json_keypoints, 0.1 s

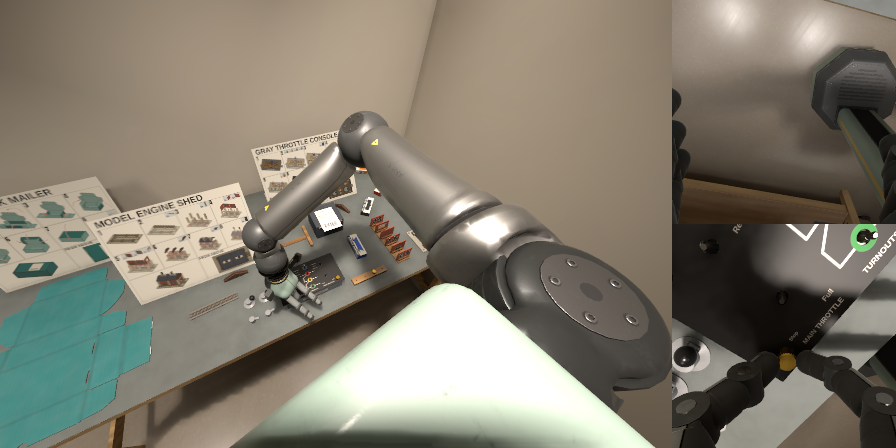R 446 -81 59, 1 -1 -100, -86 -52 0, 10, tips 0 -12 145, 23 103 129, 0 16 146, -23 100 132. L 318 484 383, 0 0 -100, 0 -100 0, 126, tips 0 76 145, 23 -74 147, 0 -74 147, -23 -74 147. Base. Head -34 49. Camera 119 -42 742, 54 -37 -75, -57 -82 0
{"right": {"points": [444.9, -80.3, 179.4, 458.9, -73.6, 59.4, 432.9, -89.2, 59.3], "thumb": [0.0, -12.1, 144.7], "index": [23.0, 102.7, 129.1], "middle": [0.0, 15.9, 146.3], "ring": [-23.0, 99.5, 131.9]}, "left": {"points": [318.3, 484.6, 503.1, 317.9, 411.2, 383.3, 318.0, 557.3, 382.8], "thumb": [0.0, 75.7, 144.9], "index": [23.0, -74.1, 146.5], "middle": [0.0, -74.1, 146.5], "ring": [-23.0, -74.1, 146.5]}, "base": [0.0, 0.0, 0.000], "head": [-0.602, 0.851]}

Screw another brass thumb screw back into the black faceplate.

{"right": {"points": [444.8, -80.9, 179.0, 455.8, -81.5, 59.1, 435.8, -82.2, 59.0], "thumb": [0.0, -6.1, 141.7], "index": [23.0, 95.7, 135.2], "middle": [0.0, 0.9, 141.3], "ring": [-23.0, 96.5, 134.9]}, "left": {"points": [317.7, 484.5, 503.4, 317.4, 411.3, 383.5, 317.4, 557.4, 383.3]}, "base": [0.1, 0.0, 0.000]}
